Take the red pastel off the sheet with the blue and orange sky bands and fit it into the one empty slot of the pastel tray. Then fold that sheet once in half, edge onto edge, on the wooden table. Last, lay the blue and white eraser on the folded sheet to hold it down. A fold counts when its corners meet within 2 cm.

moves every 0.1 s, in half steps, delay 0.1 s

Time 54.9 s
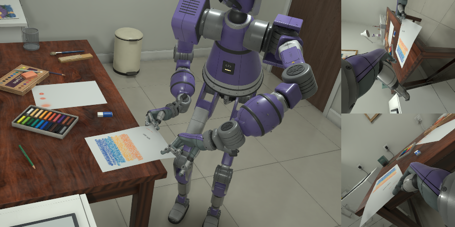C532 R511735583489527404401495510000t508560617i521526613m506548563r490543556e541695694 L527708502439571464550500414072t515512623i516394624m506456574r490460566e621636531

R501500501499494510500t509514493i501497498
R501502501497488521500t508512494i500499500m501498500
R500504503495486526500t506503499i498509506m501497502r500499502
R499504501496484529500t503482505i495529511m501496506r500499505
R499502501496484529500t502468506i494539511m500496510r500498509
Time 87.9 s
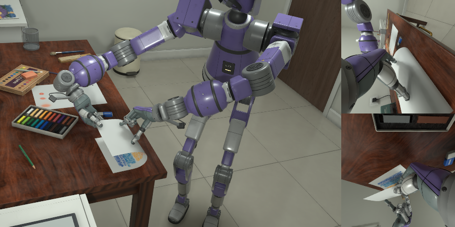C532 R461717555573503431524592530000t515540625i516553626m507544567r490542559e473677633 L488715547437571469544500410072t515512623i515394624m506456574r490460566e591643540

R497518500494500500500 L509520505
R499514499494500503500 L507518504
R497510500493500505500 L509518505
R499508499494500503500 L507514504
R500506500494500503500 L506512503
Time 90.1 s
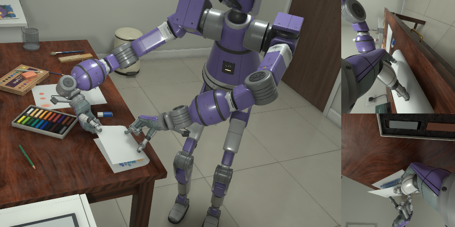C532 R461723555573499431516597516000t515540625i516553626m507544567r490542559e475680635 L493725549438571467547500412072t515512623i515394624m506456574r490460566e595650539

hold
Lt501500500
Rt501507498i501493498
Rt500501499i500499499m500500503r500499503
Rt500495499i499506499m500500506r500499505
Rt500493499i498511500m500500507r500499506
Rt501493500i499512500r500499505
Rt500496500i499506500
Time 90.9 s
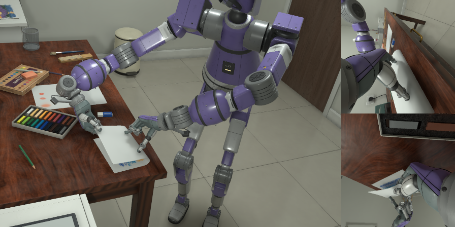C532 R461723555573499431517597516000t515536624i516556626m507544572r490541563e475680635 L493725549438571467547500412072t515513623i515394624m506456574r490460566e595650539

Ri500500499m499500501
Ri500498500m499500501
R494498497i500499500 Lt501499500
R484494491
R474490484497498503500
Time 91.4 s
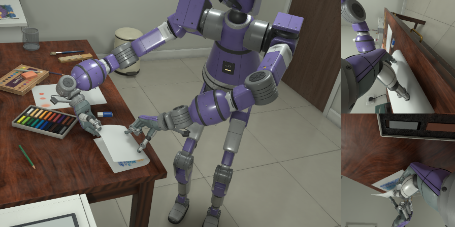C532 R461723555573499431517597516005t515533624i515561625m506544574r490540566e475680635 L493725549438571467547500412072t515513623i515394624m506456574r490460566e595650539

R471488481495492506500
R475486483491486513500
R484482485488480519500
R490480488485476522500 Lt500498500
R494480489484474523500 Lt500496500
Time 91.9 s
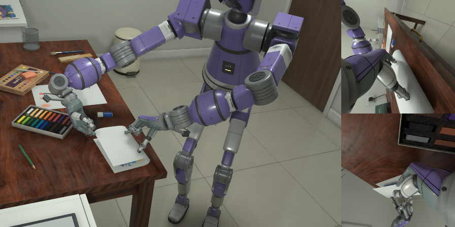C532 R455719551579501438507599511005t515533624i515561626m506544575r490540566e473673622 L493725549438571467547500412072t516512623i515394624m506456574r490460566e595650539

R494482489484474523500
R495484490484474523500
R500484489481474523500t500494500i499506500
R502486489481472523500t500492500i499508500 Li500501500
R504488490484474523500i500507500
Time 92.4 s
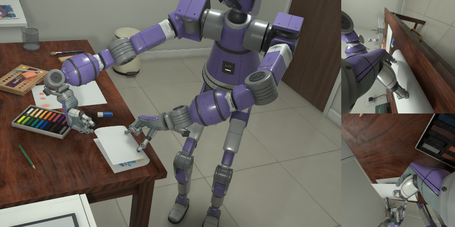C532 R454715550589509455488599498005t515533624i515561626m506544575r490540566e472667616 L493725549438571467547500412068t515508623i515394624m506456574r490460566e595650539

R505488488484474523500
R508490491484474523500i500502500
R509490490483474522500
R509492490484474523500 Lt501500500
R509492490483474525500
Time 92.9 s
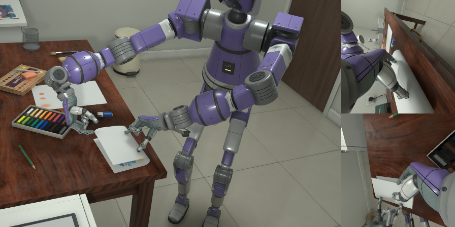C532 R456713548594525476470592476017t515525624i515569626m506544575r490540566e472667616 L493725549438571467547500412068t515508623i515395623m506456574r490460566e595650539

R511490491483474522500
R511492491483474522500
R512492490483474522500
R514494491483474525500 Li501502500
R514496491484474523500 Li501503501
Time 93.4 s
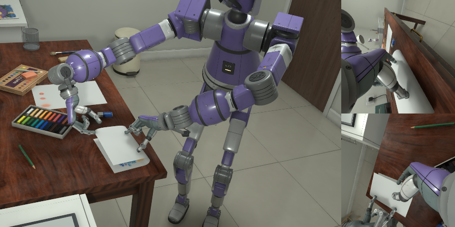C532 R458711546591542493460579454017t515525624i515569626m506544575r490540566e472668619 L493725549438571467547500412068t516509622i515395623m506456574r490460566e595650539

R514496491483474522500 Li501504501
R514498491483474522500 Li500504502
R515498492483474522500 Li500505502
R515498492484474523500 Li500505501
R515500492484474523500e496500516 Li500505501
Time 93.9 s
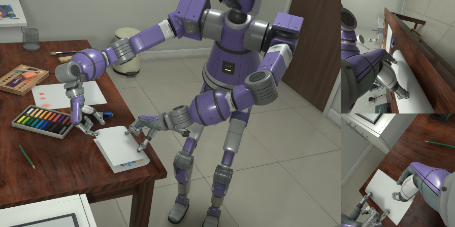C532 R462711544580559505458562434017t515525624i515569626m506544575r490540566e472670622 L493725549438571467547500412066t516509622i515399625m506456574r490460566e595650539

R517502494484474523500
R517502494483474522500
R517502494483474522500
R517502494483474522500
R517502494483474525500
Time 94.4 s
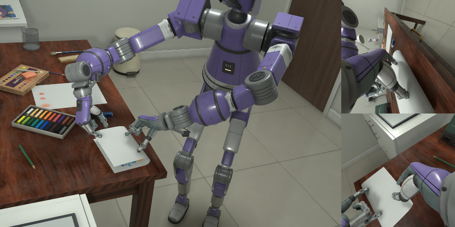C532 R465712542564576512465543417017t515525624i515569626m506544575r490540566e471671626 L493725549438571467547500412064t516509622i515403626m506456574r490460566e595650539

R515504495484474523500
R515506495483472522500
R515506495483472522500
R517506496483474522500 Li501500500
R517506496484474523500
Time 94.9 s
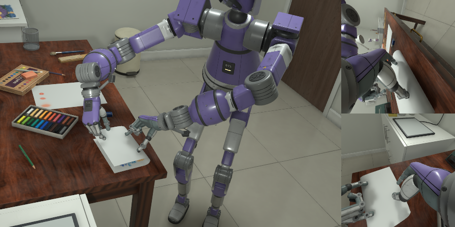C532 R468714541544589513480524405017t515525624i515569626m506544575r490540566e471673629 L493725549438571467547500412064t516509622i515403626m506456574r490460566e595650539

R515508498484474523500
R514508497483474522500
R514508497483474522500 Li500501500
R514508497483474522500
R510506498487480518500
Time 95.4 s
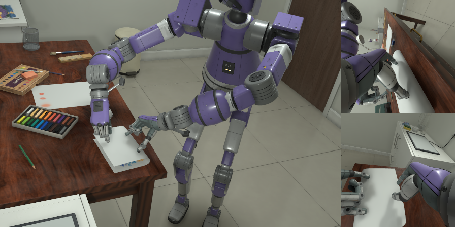C532 R471716540522597506499507400017t515525624i515569626m506544575r490540566e471674634 L493725549438571467547500412064t516509622i516402626m506456574r490460566e595650539

R506504500 Lt500499500
Li500501500
Li500502501
hold
Li500502501
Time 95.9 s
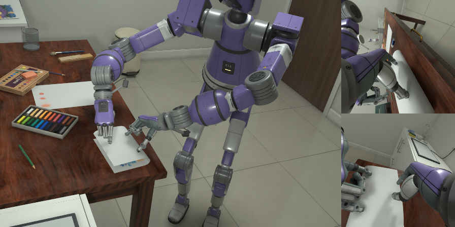C532 R473717540514599502508501400017t515525624i515569626m506544575r490540566e471675636 L493725549438571467547500412064t516508622i515403626m506456574r490460566e595650539

Lt501500500
hold
Li500500499
Lt501500500
Li500498499
Lt502500500
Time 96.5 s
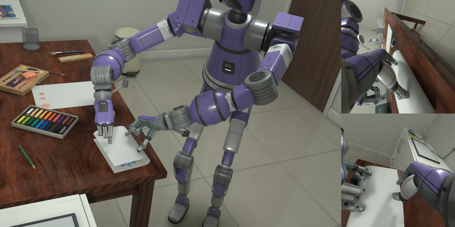C532 R473717540514599502508501400017t515525624i515569626m506544575r490540566e471675636 L493725549438571467547500412063t516509622i515404626m506456574r490460566e595650539

Li501499500
Li501501500
Li501502501
hold
Li500502501
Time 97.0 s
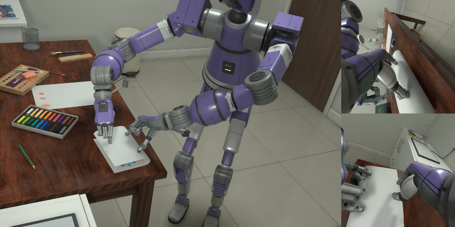C532 R473717540514599502508501400017t515525624i515569626m506544575r490540566e471675636 L493725549438571467547500412064t517509622i516403625m506456574r490460566e595650539

hold
Li500502500
hold
Li500501500
hold
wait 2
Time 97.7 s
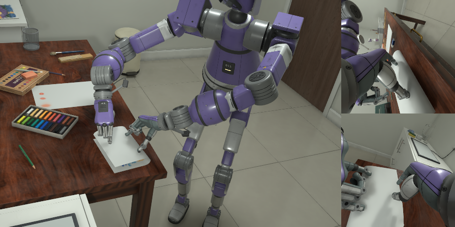C532 R473717540514599502508501400017t515525624i515569626m506544575r490540566e471675636 L493725549438571467547500412063t518509622i515405626m506456574r490460566e595650539

Lt501500500
hold
hold
hold
hold
Li500499500
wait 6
Li501499500
hold
hold
Li500499500
hold
Li500499499
Li500499499
Li500498499
hold
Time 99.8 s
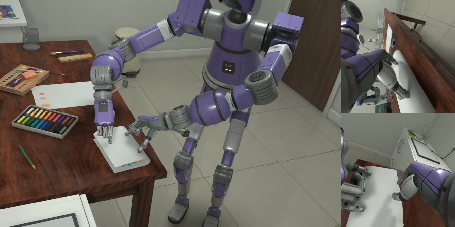C532 R473717540514599502508501400017t515525624i515569626m506544575r490540566e471675636 L493725549438571467547500412064t518509622i516403626m506456574r490460566e595650539

Li500499500
Li500501500
Li500502501
hold
Li500502501
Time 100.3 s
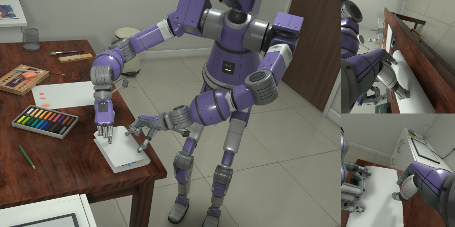C532 R473717540514599502508501400017t515525624i515569626m506544575r490540566e471675636 L493725549438571467547500412065t518509622i516402625m506456574r490460566e595650539

Li500502500
hold
hold
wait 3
Li500501501
Li500502501
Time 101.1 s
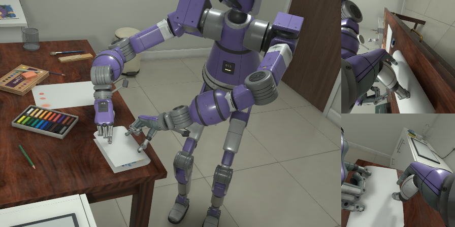C532 R473717540514599502508501400017t515525624i515569626m506544575r490540566e471675636 L493725549438571467547500412064t518509622i515404626m506456574r490460566e595650539

hold
Li500501500
hold
Li500499500
hold
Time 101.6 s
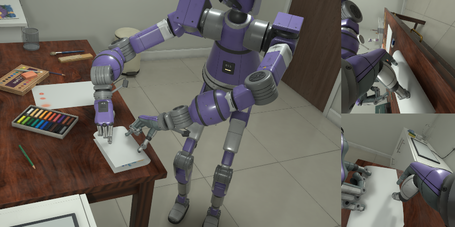C532 R473717540514599502508501400017t515525624i515569626m506544575r490540566e471675636 L493725549438571467547500412063t518509622i515405626m506456574r490460566e595650539

Li501498500
Li501498499
Li501497499
Li500497499
Lt500499500
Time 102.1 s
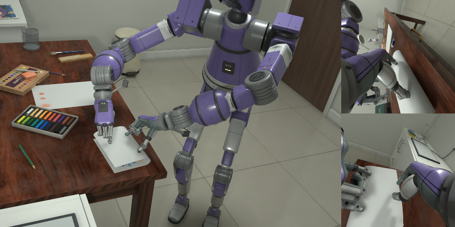C532 R473717540514599502508501400017t515525624i515569626m506544575r490540566e471675636 L493725549438571467547500412064t518509622i516403626m506456574r490460566e595650539

hold
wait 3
Li500501500
hold
hold
hold
